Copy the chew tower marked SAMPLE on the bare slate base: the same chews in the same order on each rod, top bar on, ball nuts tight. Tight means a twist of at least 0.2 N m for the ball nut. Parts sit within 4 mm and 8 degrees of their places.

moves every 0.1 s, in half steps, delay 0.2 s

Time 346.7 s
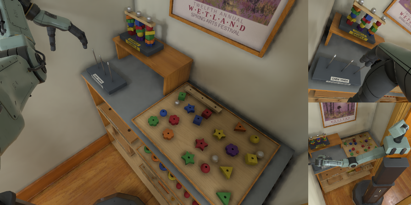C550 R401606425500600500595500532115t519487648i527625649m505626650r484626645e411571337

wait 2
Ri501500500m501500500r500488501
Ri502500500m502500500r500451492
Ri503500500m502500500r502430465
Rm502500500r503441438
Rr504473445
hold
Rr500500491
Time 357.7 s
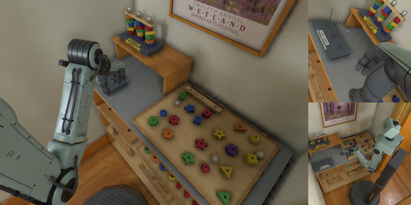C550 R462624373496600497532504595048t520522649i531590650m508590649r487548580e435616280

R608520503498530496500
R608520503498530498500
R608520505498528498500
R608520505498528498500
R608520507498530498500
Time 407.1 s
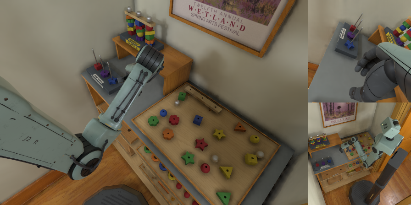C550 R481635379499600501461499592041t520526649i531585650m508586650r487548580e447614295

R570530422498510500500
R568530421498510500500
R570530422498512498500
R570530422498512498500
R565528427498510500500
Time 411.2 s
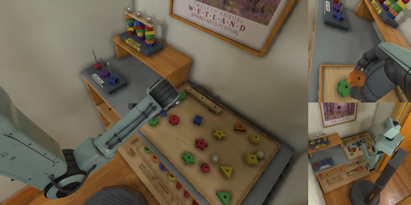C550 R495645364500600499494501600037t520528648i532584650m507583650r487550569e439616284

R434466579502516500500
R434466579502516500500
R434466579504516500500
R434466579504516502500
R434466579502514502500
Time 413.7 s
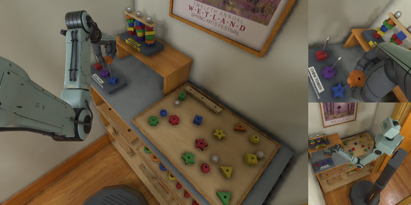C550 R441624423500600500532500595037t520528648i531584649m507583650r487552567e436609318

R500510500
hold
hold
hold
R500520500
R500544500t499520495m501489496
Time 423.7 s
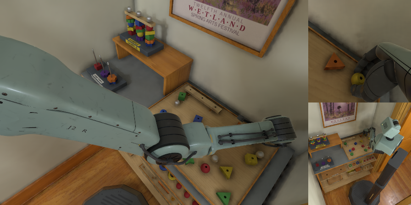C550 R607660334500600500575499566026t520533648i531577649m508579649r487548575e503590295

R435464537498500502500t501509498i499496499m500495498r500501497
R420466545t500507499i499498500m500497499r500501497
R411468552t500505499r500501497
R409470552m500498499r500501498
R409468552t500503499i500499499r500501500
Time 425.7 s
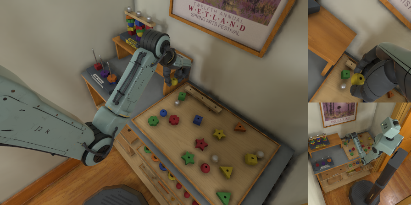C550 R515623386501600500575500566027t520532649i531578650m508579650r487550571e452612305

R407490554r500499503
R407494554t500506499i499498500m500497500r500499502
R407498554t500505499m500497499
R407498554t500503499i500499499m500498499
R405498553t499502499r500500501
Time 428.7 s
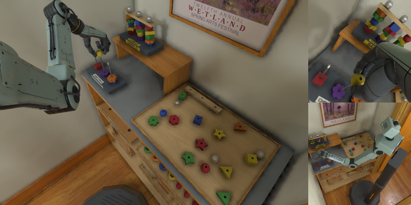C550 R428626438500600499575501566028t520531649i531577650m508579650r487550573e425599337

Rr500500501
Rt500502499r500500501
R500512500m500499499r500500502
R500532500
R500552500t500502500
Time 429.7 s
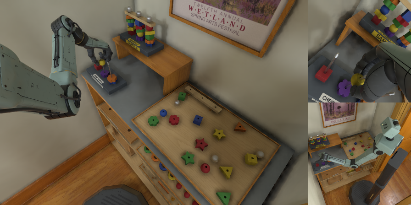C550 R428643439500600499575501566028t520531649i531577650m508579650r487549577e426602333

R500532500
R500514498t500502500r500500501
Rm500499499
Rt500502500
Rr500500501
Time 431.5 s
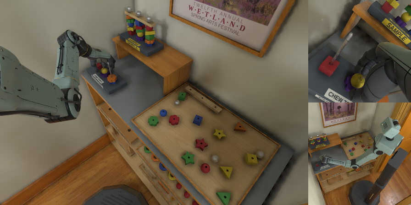C550 R428653439500600500575500566050t519522649i531591650m508590650r487549579e426603331

hold
R500488500
R500466500
R500440500
R500420500
R504408498
R509402493
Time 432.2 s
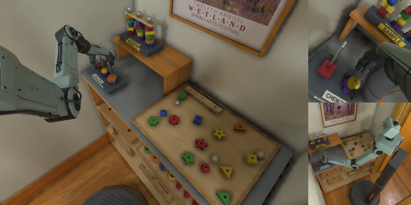C550 R428646439500600500575500566050t519522649i531591650m508590650r487548580e426602332

R527420477
R554450454
R572482438
R581504431
R581516431
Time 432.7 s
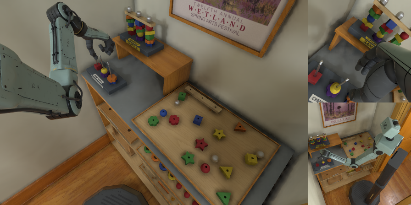C550 R436624432500600500575500566050t519522649i531591650m508590650r487548580e430604330

R578518433498498500500
R576518432
R579518431
R578518433500500498500
R578516433
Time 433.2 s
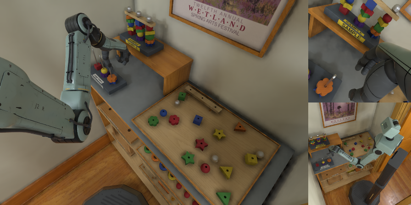C550 R458628412499600500574501567050t519522649i531591650m508590650r487548580e438612312

R576516432
R576516432
R578516433
R578518435500498500500
R580518435
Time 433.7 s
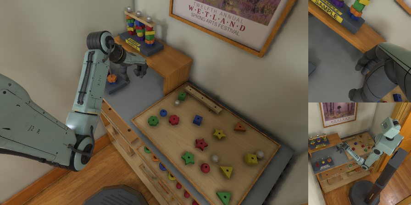C550 R480632394499600500574500567050t519522649i531591650m508590650r487548580e440615295

R582516437
R583516441
R585516444498500498500
R587518446
R587518448
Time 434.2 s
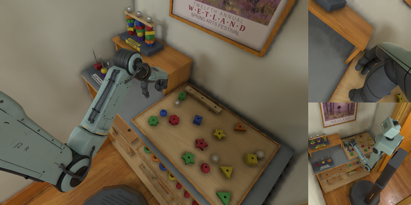C550 R503637376499600500573500568050t519522649i531591650m508590650r487548580e440616288

R588516450500500498500
R590516452
R592516454
R594516457
R594516457498498498500
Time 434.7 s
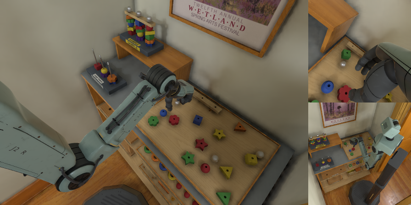C550 R528642362499600500573500568050t519522649i531591650m508590650r487548580e446615290

R592516454
R592514454
R592514454
R589516458500500498500
R583514461
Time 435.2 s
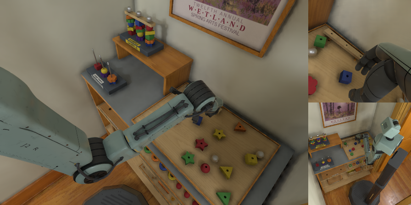C550 R554646349499600500572501569050t519522649i531591650m508590650r487548580e461612293

R564518469
R539526480
R517524492
R504510498
R498502502500500500500
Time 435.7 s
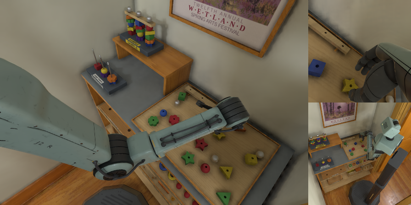C550 R571651341499600500572500570050t519522649i531591650m508590650r487548580e471609293

hold
R500500500
R500512500
R498534500
R496548500
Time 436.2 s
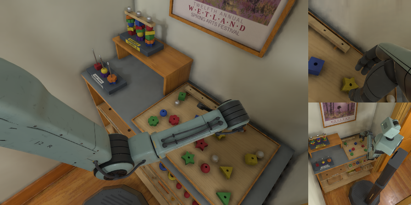C550 R571653341500600500572500569050t519522649i531591650m508590650r487548580e472609293

R498548500
R500534500500500498500
R500514500
hold
hold
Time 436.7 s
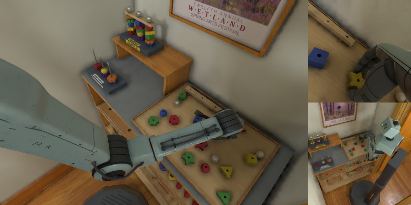C550 R571664341500600500572500569050t519522649i531591650m508590650r487548580e470610292

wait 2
Rt500505500i499495500m500496500
Rt500506500i499494500m500495500
Rt500506500i500494500m500495500
Rt500505500i500494500m500495500
Rt500505500i500494500m500495500
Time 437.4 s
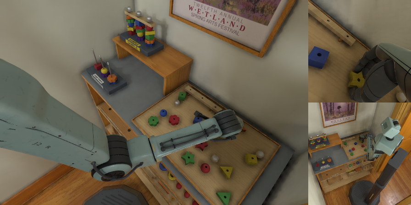C550 R571664341500600500572500569041t519526649i530586650m508586650r487548580e470610292

Rt500505500i500493500m500495500
Rt500500499i500496500m500494500
Rt501509498i499496499m500497499r500500499
Rt501518495i499493497m500494497r500500497
Rt502526493i499490496m500492496r500500496
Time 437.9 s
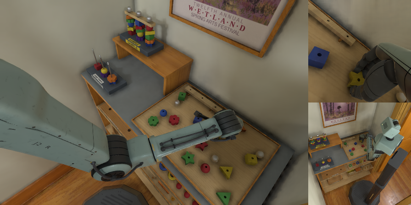C550 R571664341500600500572500569032t519529649i531579651m508580651r487548580e470610292

R498488502t502522494i499489497m500491496r500500496
R496466504t502521494i498488497m500490496r500500496
R482446512500498500500r500500497
R460438530500492500500m500490497r500500497
R441440543500490500500r500501497
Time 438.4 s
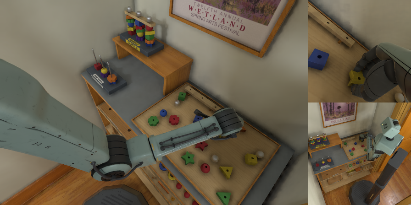C550 R570659342500600500572500570025t520535648i532578650m508579649r487548574e469610292

R429446554500488502500
R425448558500486502500i497488496r500501497
R423450559500486502500
R423450559500486502500
R423450559500486502500r500502499
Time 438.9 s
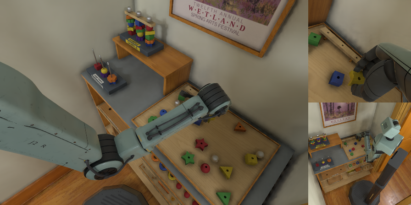C550 R555644353501600500565499576025t520534648i532578650m507579649r487549570e463612294

R421450559500486502500
R421452559500486502500
R420456561500486502500
R420460563502486502500
R418466563502484502500
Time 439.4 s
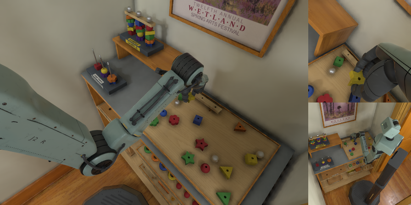C550 R531629371501600500554500584025t519534648i532578650m507579649r487551568e457612299

R414472564500484502500
R414478566500486502500
R414484566502486502500
R414490564502484502500
R414496564500484500500
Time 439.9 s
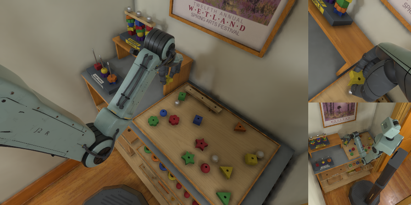C550 R508621389501600500542500591025t519534648i532578650m507579649r487551568e454612305

R414498566500484500500
R414498566502484502500
R414500564502484502500
R412500564502486502500
R414498566502486500500
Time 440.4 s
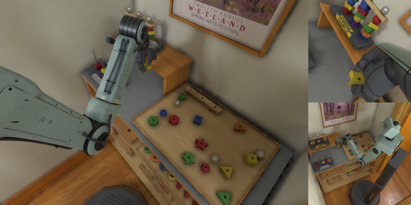C550 R484620407500600499527500596025t519534648i532578650m507579649r487551568e449610313

R414500564502484500500
R414500564502484502500
R414500566502486502500
R414500566502486500500t503520494i497487496r500501499
R414500564502484500500
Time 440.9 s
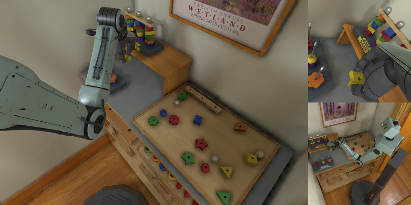C550 R459620425500600500513500599025t519534648i532578650m507579649r487551568e444607324

R414498564502484502500
R414498566502486502500
R418498563502486500500
R423500559502486500500
R436500551502488500500
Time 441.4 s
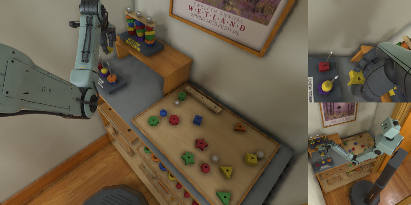C550 R437620442500600499501501600025t520534648i532578650m507579649r487552567e439601335

R451498539502492500500
R471498523502494502500
hold
hold
R502500498
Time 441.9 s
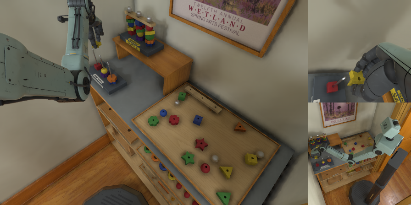C550 R421620454500600499490501600025t520534648i532578650m507579649r487552567e433595345

R500500500
R490500499
R474502497500498500500
R468506494
R476512495500498500500
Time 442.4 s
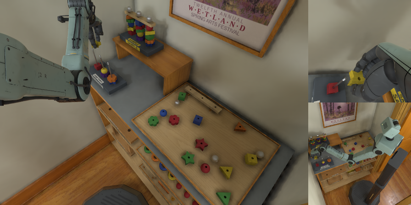C550 R420621454500600500490500600025t520534648i532578650m507579649r487552567e432595344

R488516497
R496516500t501520494i497486496
R500516500
R500516500
R498512500
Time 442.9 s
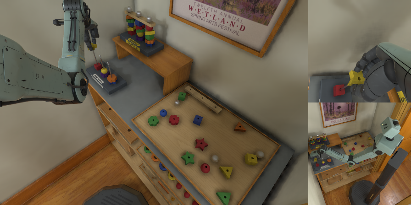C550 R415624453500600500489500599025t520534648i532578650m507579649r487552567e431596343

hold
hold
hold
R502518498
R502540500
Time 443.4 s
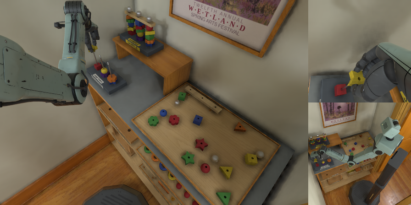C550 R415626453500600500489500599025t519534648i532578650m507579649r487552567e431596342

R500558500
R500566500
R500570500
R500568500
R500556498
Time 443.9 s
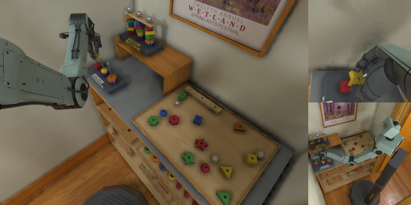C550 R415642453500600499489501599025t519534648i532578650m507579649r487552567e431598339

R500540498
R500520500
hold
hold
hold
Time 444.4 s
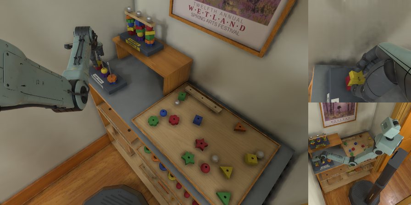C550 R415651453500600500489500599025t519534648i532578650m507579649r487552567e431599338

Rt502515496i497489497m501494498
Rt501505499i499496499m500498499
Rt500499500i500501500m500501500
hold
Ri500501500m500501500
